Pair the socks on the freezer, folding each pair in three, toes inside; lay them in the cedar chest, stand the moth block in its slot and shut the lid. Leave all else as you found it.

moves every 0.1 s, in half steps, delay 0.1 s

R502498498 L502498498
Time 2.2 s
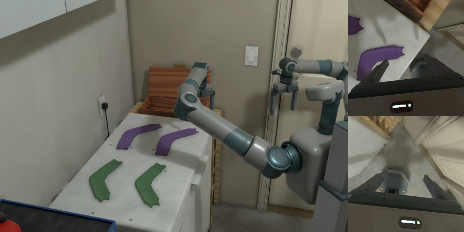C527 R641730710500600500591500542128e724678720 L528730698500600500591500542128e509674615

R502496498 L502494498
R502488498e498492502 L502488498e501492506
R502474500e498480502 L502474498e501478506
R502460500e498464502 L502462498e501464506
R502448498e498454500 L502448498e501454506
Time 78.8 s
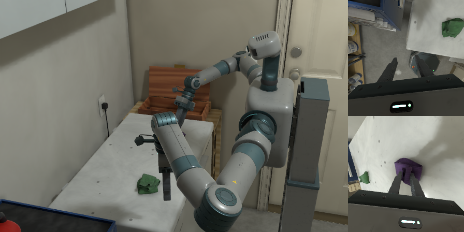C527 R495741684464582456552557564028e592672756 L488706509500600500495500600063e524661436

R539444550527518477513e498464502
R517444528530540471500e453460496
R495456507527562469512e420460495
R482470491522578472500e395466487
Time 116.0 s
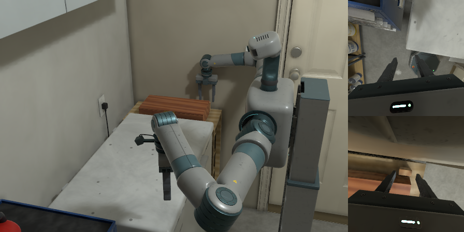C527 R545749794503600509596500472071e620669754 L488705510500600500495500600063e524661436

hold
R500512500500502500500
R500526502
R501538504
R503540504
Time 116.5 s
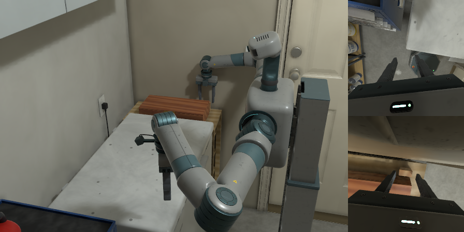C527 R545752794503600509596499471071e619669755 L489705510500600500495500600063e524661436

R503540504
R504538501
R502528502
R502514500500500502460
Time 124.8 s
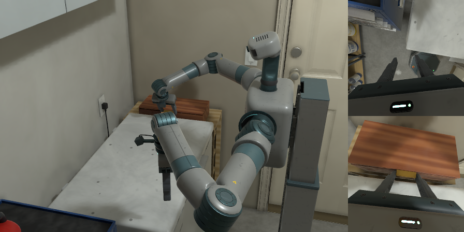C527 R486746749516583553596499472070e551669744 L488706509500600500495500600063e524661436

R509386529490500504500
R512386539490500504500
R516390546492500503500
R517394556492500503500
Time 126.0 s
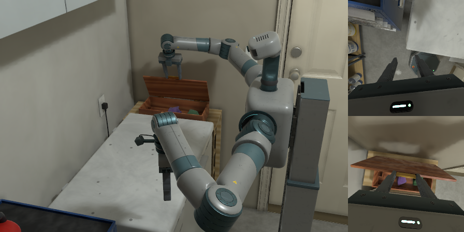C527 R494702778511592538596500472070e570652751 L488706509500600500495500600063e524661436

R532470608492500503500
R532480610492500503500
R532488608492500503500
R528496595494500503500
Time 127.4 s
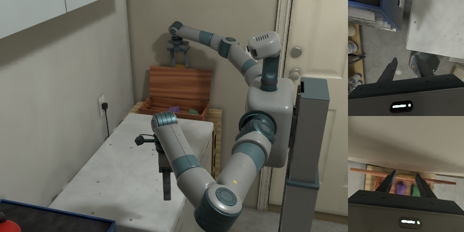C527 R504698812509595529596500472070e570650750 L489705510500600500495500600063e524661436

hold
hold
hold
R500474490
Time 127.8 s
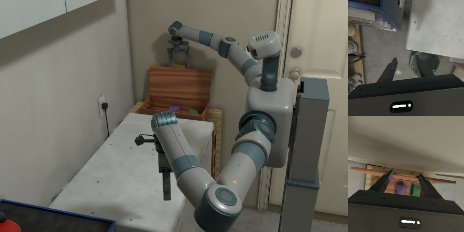C527 R504698812509595528596500472092e570650750 L488706510500600500495500600063e524661436

R495432472498500500500
R484424438490500504496
R474456393477500508500
R467508359463500510497
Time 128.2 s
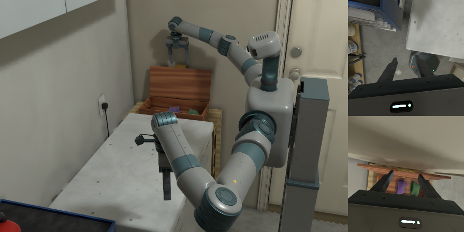C527 R502690806507596526596500472088e569647749 L488705510500600500495500600063e524661436

R464550340455502511500
R463572334449502512496e518540511
R464580330448502515500e523544515
R464580328446502515496
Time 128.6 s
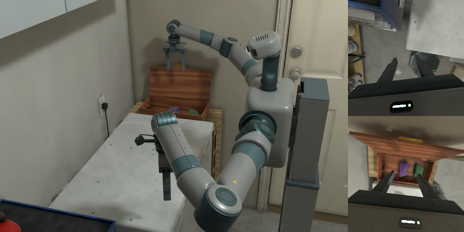C527 R496695785502600507596500472081e572651751 L488706510500600500495500600063e524661436

R463578326446500515500
R461578326446500515497
R461578326448502515500
R464578340452502514500
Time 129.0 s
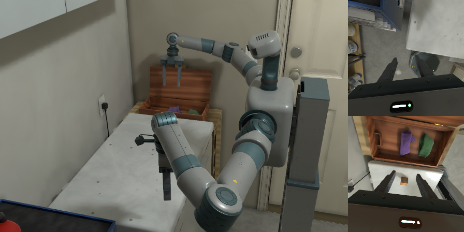C527 R489710754493597475596500472074e575658753 L489706510500600500495500600063e524660436

R469578361460502513500e507548503 Le496498503
R476574392471502509500
R484568424
R489562447490500504500
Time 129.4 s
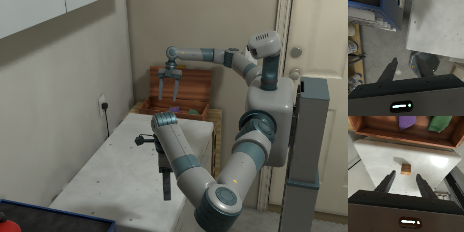C527 R483722733487589457596500471074e577666753 L488706510500600500495500600063e524660436

R492558461
R493546471
R497532480
hold
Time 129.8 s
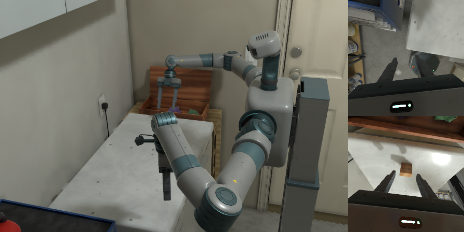C527 R482732726486588454596500471074e576671753 L488706510500600500495500600063e524660436

hold
hold
hold
R500514490
R501530480500502500500
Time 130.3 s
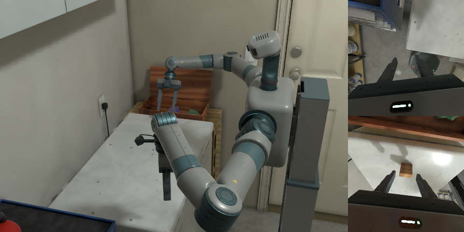C527 R481733725486588454596500471074e576671753 L488706510500600500495500600063e524660436

R498544474
R496546474
R497534482
R500518488500500500460
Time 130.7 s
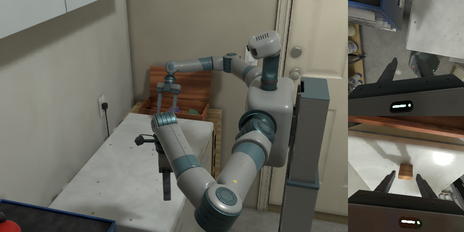C527 R481738723486588454595500470074e575674753 L488706510500600500495500600063e524660436

R501504496500500500460
R504500497500500500463
hold
R502494502500502500500
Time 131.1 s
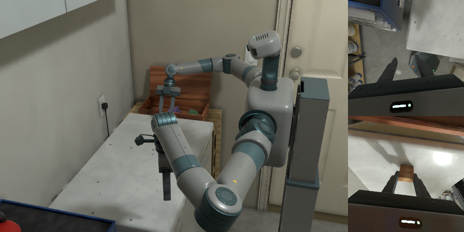C527 R481741721486588454595500470049e575675753 L488706510500600500495500600063e524660436

R500470514500512500500
R497446533500526500500
R492446562500548500500
R488462587500566500500
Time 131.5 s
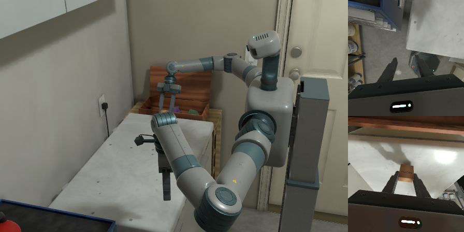C527 R480737724482588456593500462049e577673753 L488706510500600500495500600063e524660436

R487482605500580500500e555482511
R486492614500586502500
R489494617500588502500
R489494619500588502500
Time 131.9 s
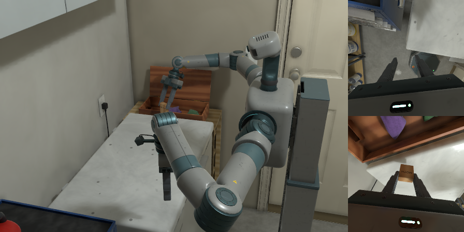C527 R478734741465588467568499426049e585670755 L489706510500600500495500600063e524661436

R491494619500588502500
R491494621500588502500
R493496621502588500500
R491498621502588500500
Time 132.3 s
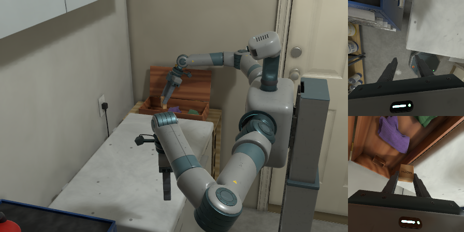C527 R476733760454588488524499403049e591670756 L489705510500600500495500600063e524661436

R478512615502582500500
R460526606502572502500
R444542580502550502500e423506490
R438550553e417512485 Le498498500
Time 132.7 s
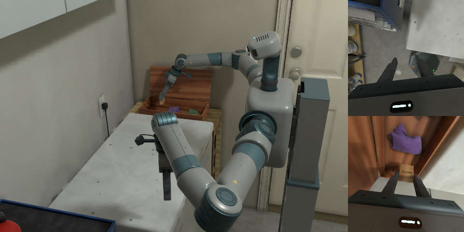C527 R473735777453588507484499401049e588670755 L489705510500600500495500600063e524661436

R450540528502512500500
R471524511
R488510502
hold
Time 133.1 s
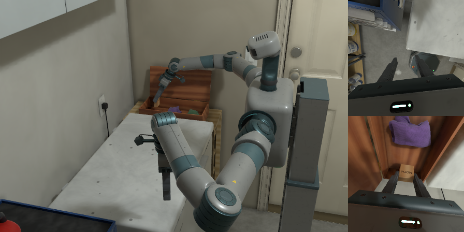C527 R465742784454588513472500404049e578671754 L488706510500600500495500600063e524661436

hold
hold
hold
hold
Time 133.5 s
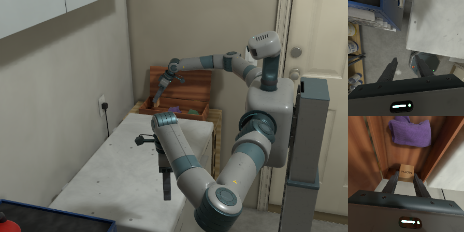C527 R464742784454588513472500404049e577672753 L488706510500600500495500600063e524661436

R477502506
R452506514500498500500
R429510522
R425514524
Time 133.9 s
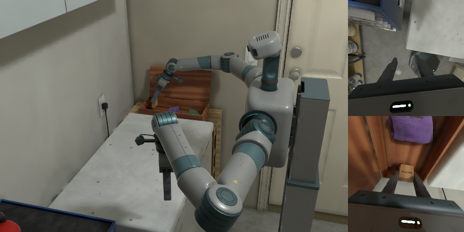C527 R461743785454588513472499404049e573672752 L489705510500600500495500600063e524661436

R442522518
R465530512502500502500
R485534507
R496534503
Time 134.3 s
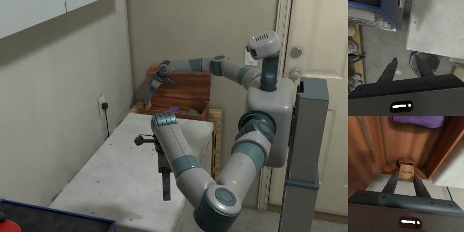C527 R450747788454588512473500404049e560675748 L488706510500600500495500600063e524661436

R500534500
R500532498
R502544498
R502552498
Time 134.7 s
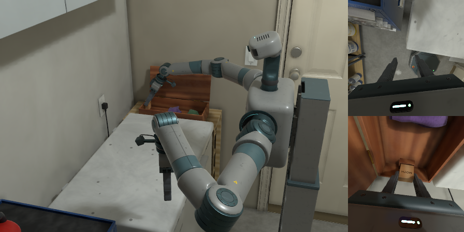C527 R450750789452587513473499404049e559678747 L489705509500600500495500600063e524661436

R502548500
hold
hold
hold
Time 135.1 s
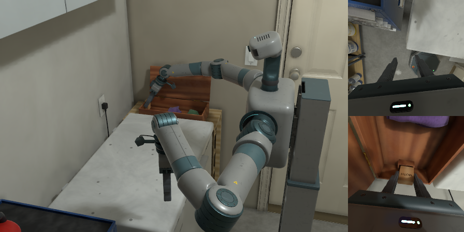C527 R450753788452587512473498404049e558679747 L489706509500600501495499600063e524661436

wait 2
R504522501
R504512501
R504502501
R504492501
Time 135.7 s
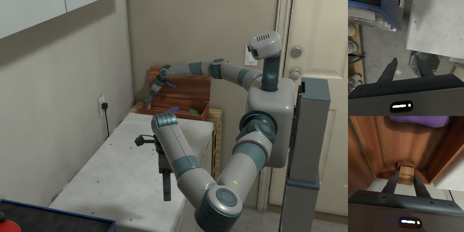C527 R450753788452587512473498404049e558679747 L488706509500600500495500600063e524661436

R507490503
hold
R506492501
hold
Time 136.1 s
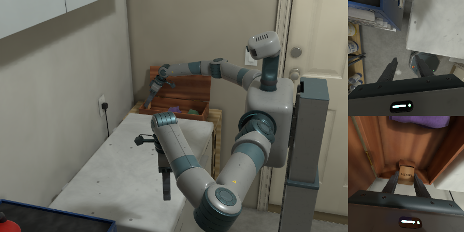C527 R450752789454588513473500404049e558678747 L488706510500600500495500600063e524661436

hold
R502498500
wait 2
R502498502
R502498502500502500500
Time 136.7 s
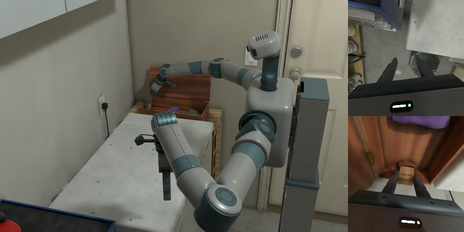C527 R450752789454588513473500404049e559678747 L488705510500600500495500600063e524661436

R502502502
R502506500
R502510500
R502512500
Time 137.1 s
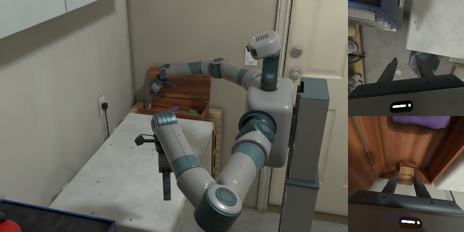C527 R451752790454588513472500404049e558678747 L488705510500600500495500600063e524661436

R502518500
R502524500
R502532500
R502538500
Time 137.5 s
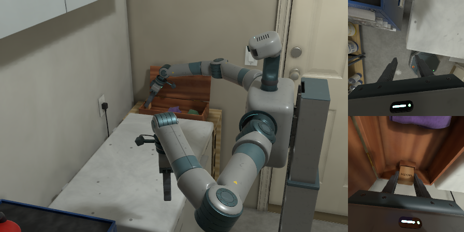C527 R450753790453587514472501404049e558679747 L489706509500600500495500600063e524661436

R502538500
hold
hold
R504522499
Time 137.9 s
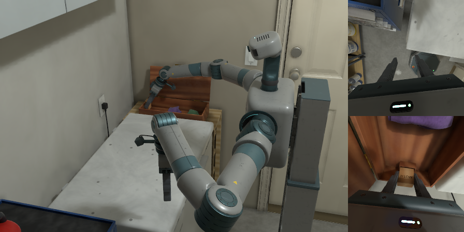C527 R450755790453587515472501404050e558680746 L489706509500600500495500600063e524661436

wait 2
R504510499
R504500499
R504490499
R508482499
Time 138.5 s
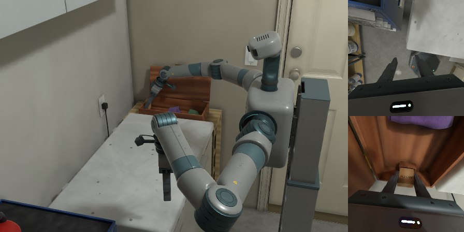C527 R450755790454587514472501404049e558680746 L488706509500600500495500600063e524661436

R529480491
R550480482
R567492477
R567504477
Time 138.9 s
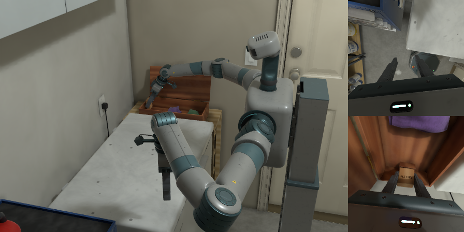C527 R453753789454588514472500404049e563678749 L488706510500600500495500600063e524661436

R550526484
R529544489
R511550494
R504544497500500500511e489514496
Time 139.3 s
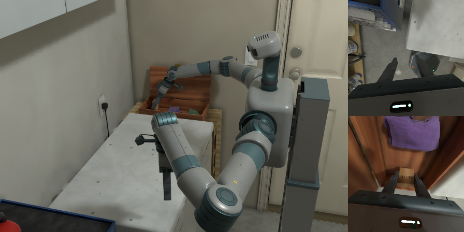C527 R462755786454588513472500404049e572678752 L489705510500600500495500600063e524661436

R502528500
hold
hold
R502496498
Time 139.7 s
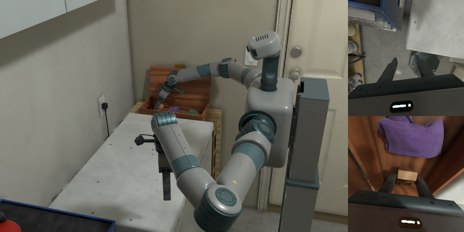C527 R462762786454588513472500404060e572680751 L488705510500600500495500600063e524661436

R502488498
R502478500
R502472500
R502470500
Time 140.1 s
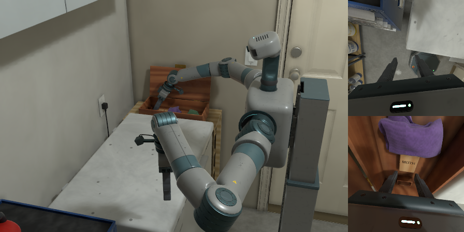C527 R462761786454588513472500404060e572679752 L488705510500600500495500600063e524661436

R502478498
hold
R502494500
hold
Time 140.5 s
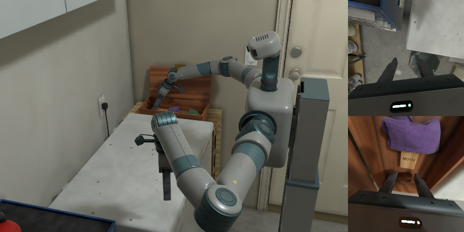C527 R462757786454588513472500404060e572678752 L488705510500600500495500600063e524661436

R502498500500500500470
hold
hold
hold
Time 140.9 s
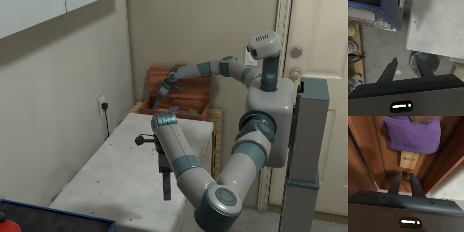C527 R462757786454588513472500404030e572678752 L488705510500600500495500600063e524661436

R502494500
R502474500
R500452500
R492442501
R481446505
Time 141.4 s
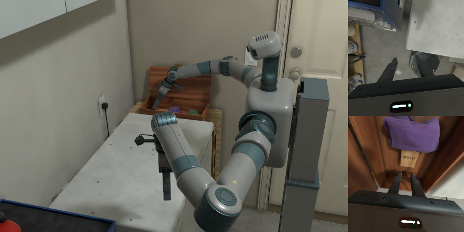C527 R462754786454588513472500404030e573677752 L488706510500600500495500600063e524661436

R463462510
R447480513
R445498513
R451506512
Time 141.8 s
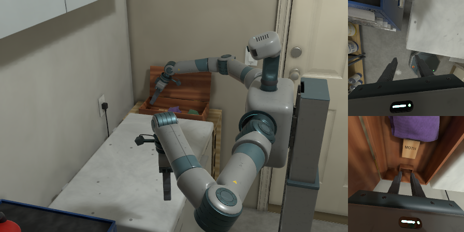C527 R457747787454588513472500404030e568675751 L489705510500600500495500600063e524661436

R469506509
R485502505
hold
hold
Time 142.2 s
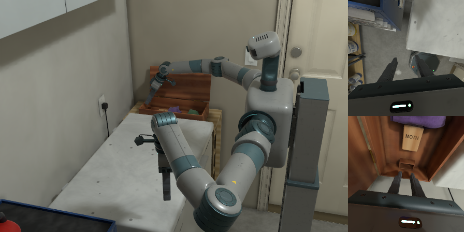C527 R451749789454588513472500404030e559677747 L488706510500600500495500600063e524661436

hold
R500498500
hold
hold
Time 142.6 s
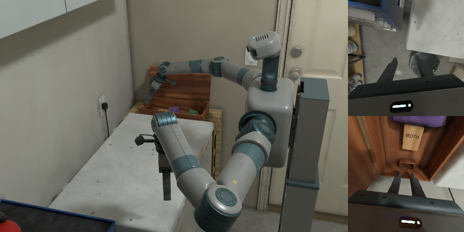C527 R450749789454588513472500404030e559677747 L488706510500600500495500600063e524661436

hold
R525500492503500508511
R548502486505500515522
R570504481506500523500
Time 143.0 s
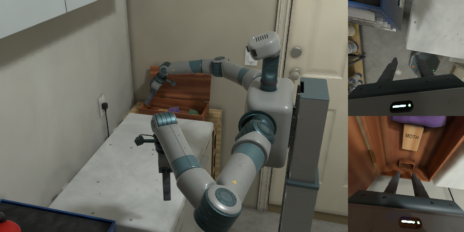C527 R451749789453587514472500404042e560677748 L488706510500600500495500600063e524661436

R575504478506500525511
R575504474506498525500
R574506472506498525512
R574506472504498526500
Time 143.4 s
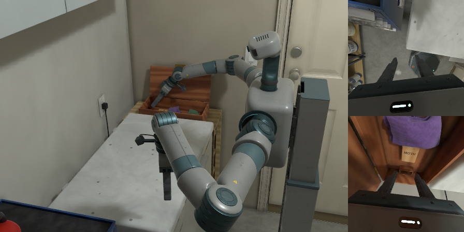C527 R463750785441579518472501404075e581677754 L489705510500600500495500600063e524661436

R573504474504500524500
R555502479503500518500
R532500487502498512500
hold
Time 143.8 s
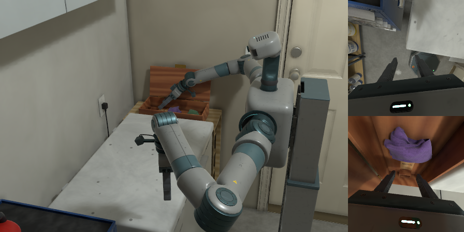C527 R474751782432571520472500404075e598677756 L489705510500600500495500600063e524661436

R506500497
hold
hold
hold
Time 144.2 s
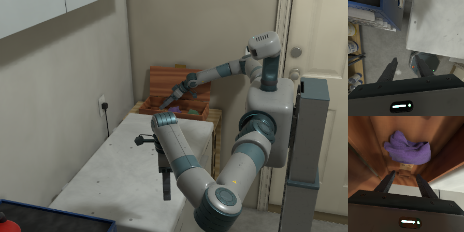C527 R475751781431570520473500404075e601677756 L488706510500600500495500600063e524661436

hold
R502518502500502498491e488500500
R505538503500504498500
R506548501
